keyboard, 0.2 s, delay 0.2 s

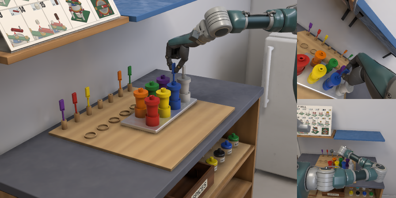R 73 446 1344, -18 97 16, -80 -24 56, 0, tips 15 37 124, 16 56 125, 7 45 63, -10 43 56, -22 41 51. Base. Camera 613, -1 38 92, 100 2 0

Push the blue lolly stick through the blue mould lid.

> f7 s1
